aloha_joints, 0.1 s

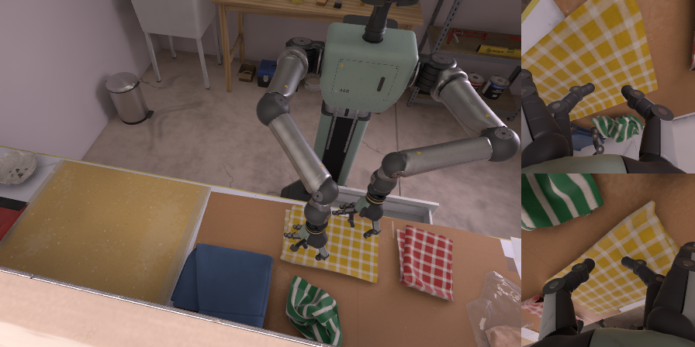R joints 98 10 -118 66 -64 17 -86, 651 -77 936, 6 7 -100, -59 -80 -9, 40, tips 0 -30 145, 23 101 131, 0 28 146, -23 102 130. L joints 93 27 -103 106 -71 -13 41, 536 80 944, 23 -7 -97, 59 81 8, 40, tips 0 29 145, 23 -102 129, 0 -28 147, -23 -102 130. Torso joints 785. Base. Camera 1144 -155 1979, -60 -12 -79, -21 98 1
[1.622, 0.475, -1.799, 1.853, -1.246, -0.228, 0.720, 0.32, 0.000, 0.029, 0.145, 0.023, -0.102, 0.129, 0.000, -0.028, 0.147, -0.023, -0.102, 0.130, 1.708, 0.179, -2.056, 1.144, -1.108, 0.294, -1.493, 0.31, 0.000, -0.030, 0.145, 0.023, 0.101, 0.131, 0.000, 0.028, 0.146, -0.023, 0.102, 0.130, 0.785, 0.000, 0.000, 0.000]

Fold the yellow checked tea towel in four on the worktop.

[1.622, 0.434, -1.817, 1.882, -1.251, -0.252, 0.904, 0.32, 0.000, 0.030, 0.145, 0.023, -0.102, 0.129, 0.000, -0.028, 0.147, -0.023, -0.103, 0.129, 1.708, 0.132, -2.086, 1.116, -1.093, 0.312, -1.582, 0.32, 0.000, -0.030, 0.145, 0.023, 0.103, 0.128, 0.000, 0.028, 0.146, -0.023, 0.103, 0.129, 0.786, 0.000, 0.000, 0.000]
